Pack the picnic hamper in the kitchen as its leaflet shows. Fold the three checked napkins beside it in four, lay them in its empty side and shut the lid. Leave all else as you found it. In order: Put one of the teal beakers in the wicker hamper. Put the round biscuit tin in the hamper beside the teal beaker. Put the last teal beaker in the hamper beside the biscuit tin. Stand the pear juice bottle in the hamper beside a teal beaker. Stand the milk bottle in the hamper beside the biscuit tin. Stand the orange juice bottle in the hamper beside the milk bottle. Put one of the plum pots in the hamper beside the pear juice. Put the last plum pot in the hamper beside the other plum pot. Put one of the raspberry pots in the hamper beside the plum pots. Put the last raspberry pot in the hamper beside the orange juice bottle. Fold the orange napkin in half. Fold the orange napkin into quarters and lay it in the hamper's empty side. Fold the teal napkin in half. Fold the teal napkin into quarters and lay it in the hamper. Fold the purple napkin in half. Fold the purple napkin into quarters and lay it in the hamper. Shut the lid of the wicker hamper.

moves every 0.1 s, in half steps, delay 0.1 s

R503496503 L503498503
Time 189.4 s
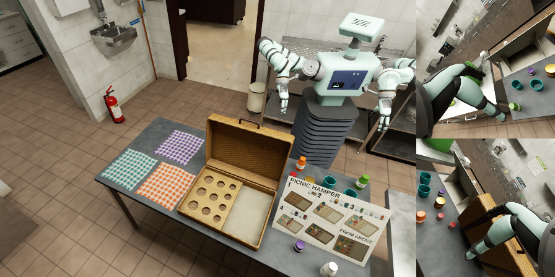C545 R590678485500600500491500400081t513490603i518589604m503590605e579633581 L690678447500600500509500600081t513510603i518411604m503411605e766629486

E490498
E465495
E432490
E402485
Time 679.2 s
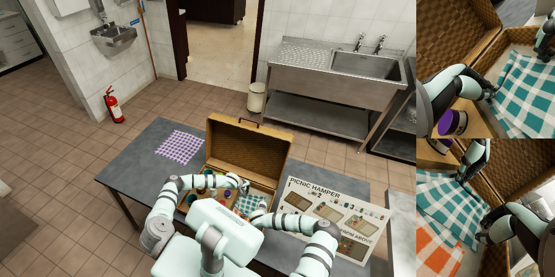C545 R561782394514597517541478588018t512524604i518556605m504555605e600707332 L543781422510599488433498426000t513468606i519457606m503456605e450725399

R488500492t502498500
R488498492
R488498492t502496501
R488498494
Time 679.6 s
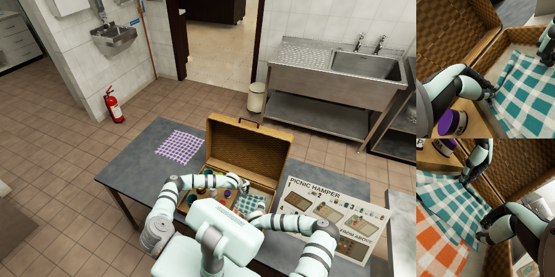C545 R559782393514597517541478589018t512525604i518556605m504555605e600707332 L543781422510599488433498426000t513468606i519457606m503456605e450725399

R488498494
R487498493t501496501
R488500494
R492500496
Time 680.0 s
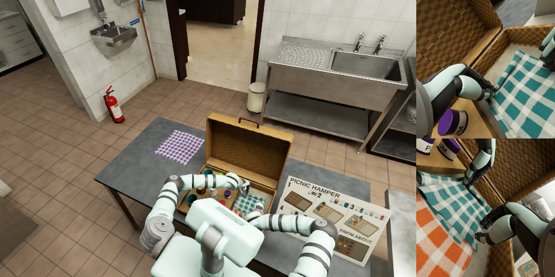C545 R557782392514597517541478588018t513524604i518556605m504555605e599708333 L543781422510599488433498426000t513468606i519457606m503456605e450725399

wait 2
Rt502495501
hold
R497498497
R496498498t503495502
R493498498t502495502
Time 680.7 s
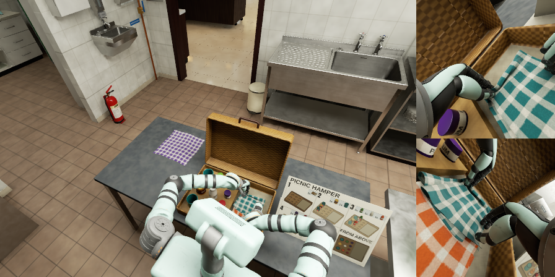C545 R555782392514597517541478589019t512524604i518556605m503555605e598709334 L543781422510599488433498426000t513468606i519457606m503456605e450725399

R490498498e491498508
R489500499t503495501
R492500499
R492500499
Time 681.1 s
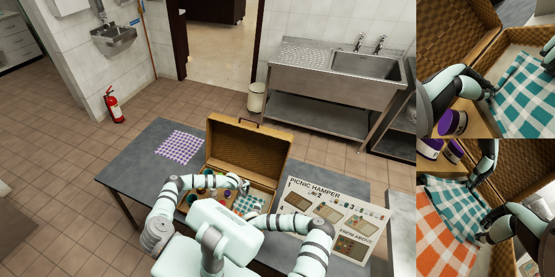C545 R554782392514597517541478589019t512523605i518556605m504555605e597708335 L543781421510599488433498426000t513468606i519457606m503456605e450725399

R493500498t503495500
R496500498
R496500498t503496500
hold
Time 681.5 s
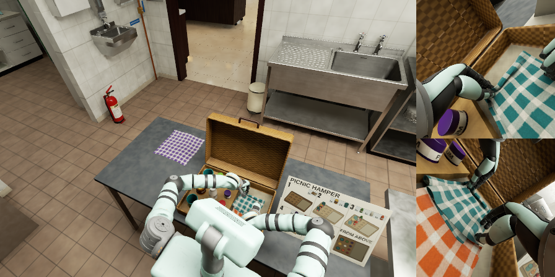C545 R553782392514597517541478589021t513522605i518556605m504555605e596708335 L543781422510599488433498426000t513468606i519457606m503456605e450725399

hold
R499496498 Li497516493m501506497
R499492498t503498500 Lt501483493i498510496m501502498
R499488498 Lt500497497i499498499m500494499
R500482497t499501500 Lt500507499i500488500m500489500
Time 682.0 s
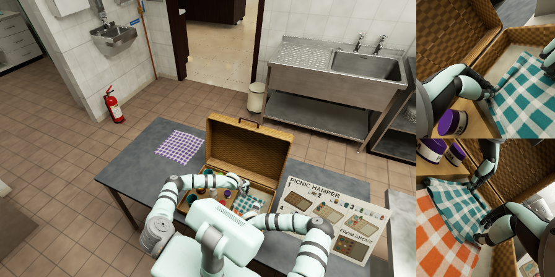C545 R553781392514598517541479589023t515520605i518556605m504555605e596708335 L543781422510599488433498426000t513468605i519457606m504455605e450725399

R500478497t498503500 Lt500509499i499488499m500489500
R502476499t497503500 Lt500511500i499488499m500493501
R499476498 Lt500505500i499495499
R499480498 Li500499500
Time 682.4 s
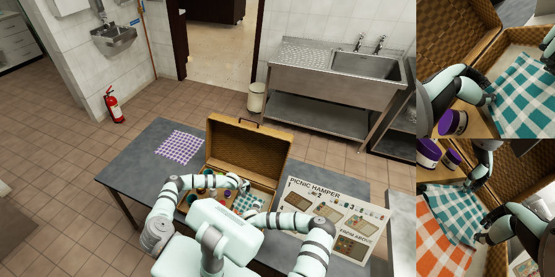C545 R553777392514597517541478588020t513523605i518556605m504555605e597706335 L543781422510599488433498426020t513476604i518444605m504444605e450725399

R500488497
R500494497 Lm500501500
hold
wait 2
R500488497 L500486500
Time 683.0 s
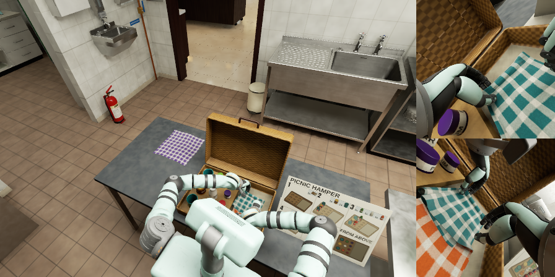C545 R553775392514597517541478589020t513523605i518556605m503555605e597705335 L543781422510599488433498426020t513477604i518445605m504445605e450725399

R502476496 L501474502
R501464494e504472499 L501462502
R502458493 L500452497
R502456493 L495450494
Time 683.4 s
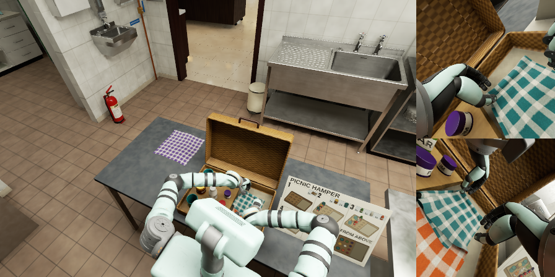C545 R553772392514597517541478588020t513523605i518556605m504555605e598701334 L544777422510599488433498426020t513477604i518445605m504445605e450723400

R504456492 L491450492
R504456492 L487452487
R507458489 L485454484
R512464483498496501500 L482454484
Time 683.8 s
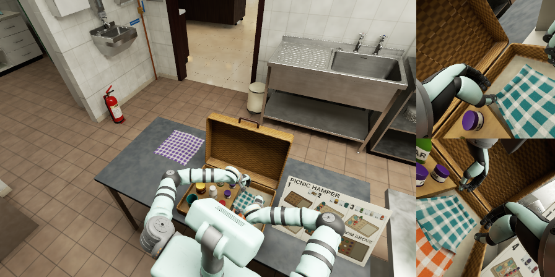C545 R554763391514597517541478588020t513523605i518556605m504555605e601695333 L542767421510599488433498426020t513477604i518445605m504445605e447717401

R518470478494494502500 L481454482
R523474474493494503500 L481456482
R526476471494492505500 L478460482
R527478470495492504500e533476461 L472466479501502502500
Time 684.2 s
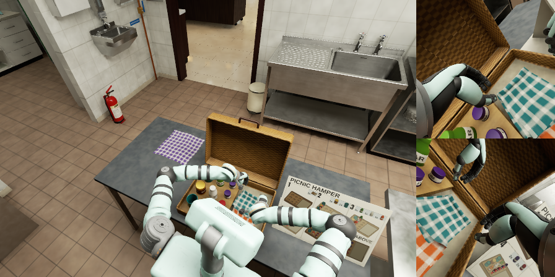C545 R557755386512598515538482591020t513523605i518556605m504555605e606689327 L538756417510599489433498426020t513477604i518445605m504445605e442712402

R527478470494492502500 L467472475504502505500
R526478471493492503500 L463478473504502505500
R526478471494492505500 L462480472504502505500
R527478470494492505500 L462480472504502505500
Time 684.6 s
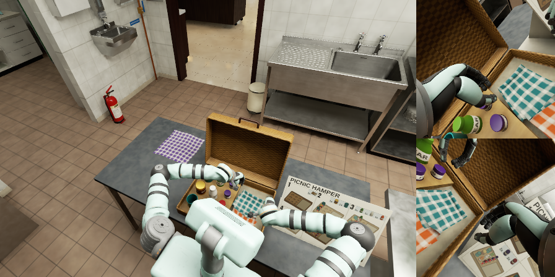C545 R563751380508599511532487594020t513523605i518556605m503555605e613684318 L531750413508599491432499427020t513477604i518445605m504445605e436707402

R527480470493492503500 L463480473505502506500
R527480470493492503500 L461480475505502506500
R527478470493492503500 L461480475504502505500
R526478471494492505500 L463480473505502503500
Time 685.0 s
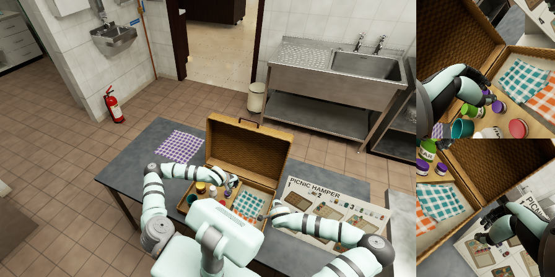C545 R569747374505600507527492596020t513523605i518556605m504555605e619681307 L523747408505600495431499428020t513477604i518445605m504445605e429703401

R524478473494492505500 L463480473505502503500
R523482474494492502500 L467482475504502505500
R519484479496494501500 L474484480502502506500
R514488486497496503500 L481488487
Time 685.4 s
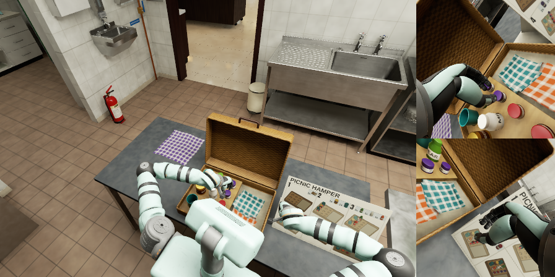C545 R575743367501600502521498598020t513523605i518556605m504555605e623677295 L514743402502600499430501429020t513477604i518445605m504445605e423698400

R508492491497498503500 L487492490501500502500
R503494495
hold
L499498498
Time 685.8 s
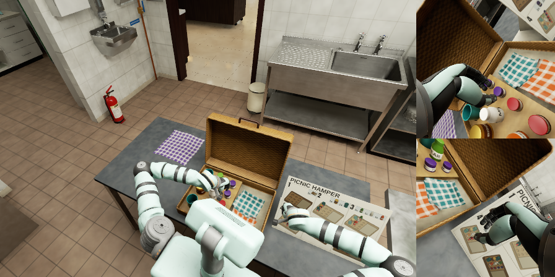C545 R577741365500600500519500598020t513523605i518556605m503555605e624676291 L511741400500600500430500429020t513477604i518445605m504445605e421696399

hold
hold
B500503500
B500510500
B501517500
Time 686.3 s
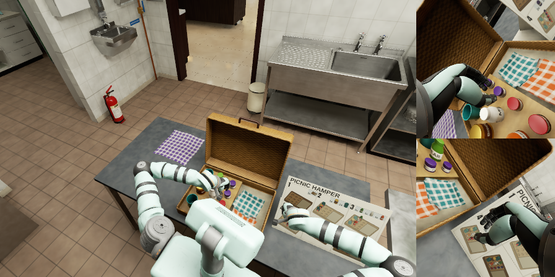C545 R577741365500600500519500598020t513523605i518556605m504555605e623676291 L511741400500600500430500429020t513477604i518445605m504445605e420696399

B501524500
B501530500
B501537500
B501543500
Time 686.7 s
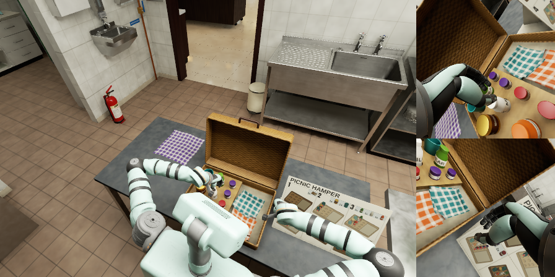C545 R566741371500600500519500598020t513523605i518556605m503555605e615676297 L500741406500600500430500429020t513477604i518445605m504445605e411696404

B501548500
B501553500
B501557500
B502561500
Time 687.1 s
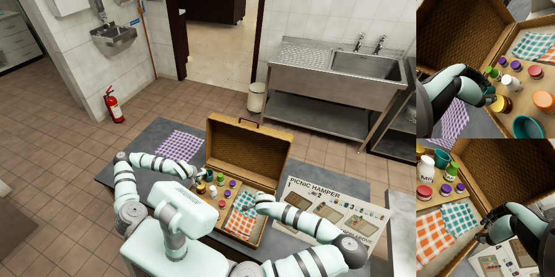C545 R547741382500600500519500598020t513523605i518556605m504555605e596676306 L481741417500600500430500429020t513477604i518445605m504445605e393696414

B502564500
B501567500
B501569500
B502570500
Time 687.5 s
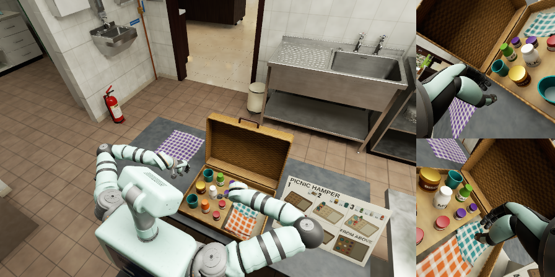C545 R522741396500600500519500598020t513523605i518556605m504555605e571676320 L455741431500600500430500429020t513477604i518445605m504445605e368696428

B502571500
B502570500
R499498498 B502569500
B502568500
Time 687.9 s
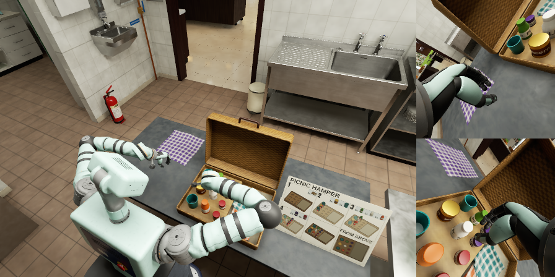C545 R497741410500600500519500598020t513523605i518556605m504555605e544676335 L431741444500600500430500429020t513477604i518445605m504445605e341696443

B502566500
B501563500
B501559500
B502554500
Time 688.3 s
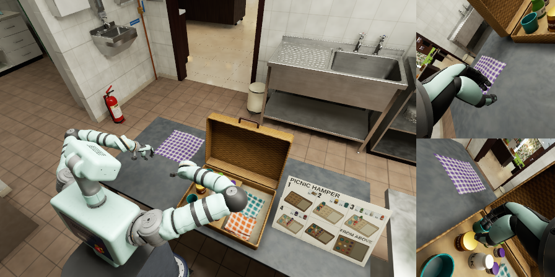C545 R468741426500600500519500598020t513523605i518556605m504555605e518676350 L402741460500600500430500429020t513477604i518445605m504445605e315696458

B501550500
B501545500
B501538500
B501532500
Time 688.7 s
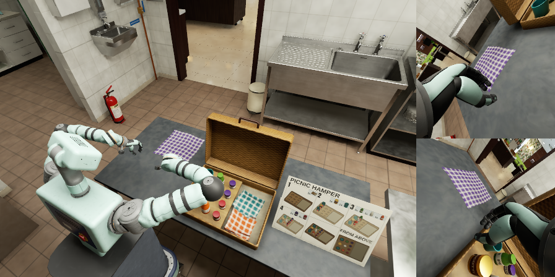C545 R449741436500600500519500598020t513523605i518556605m504555605e498676360 L383741471501600500429500429020t513477604i518445605m504445605e295696469

B501526500
B500520500
B500513500
hold
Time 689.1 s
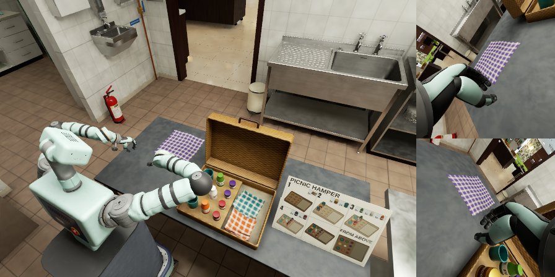C545 R441741441500600500519500598020t513523605i518556605m504555605e488676366 L374741476500600500430500429020t513477604i518445605m504445605e285696474

hold
hold
hold
hold
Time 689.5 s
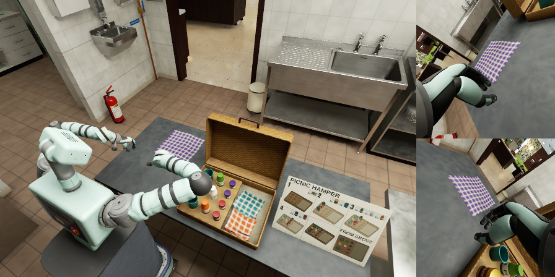C545 R440741441500600500519500598020t513523605i518556605m504555605e486676367 L374741476500600500429500429020t513477604i518445605m504445605e283696475

hold
R497500500 L497500500
R499514498e505532503 L499512498e504518505
R502530499e512562506 L502530499e505536509
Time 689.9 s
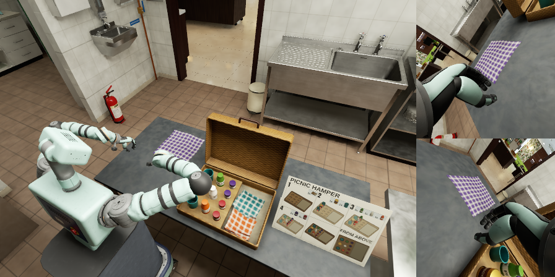C545 R440742441500600500519500598020t513523605i518556605m503555605e486676367 L373742476500600500430500429020t513477604i518445605m504445605e283697475

R503544500498500501500e515576506 L503544500498500501500e504548512
R501548502e515572509 L501548502e504548512
R499546498e512568508 L499546498e503548513
R497538497e512562508 L497538497e503544513
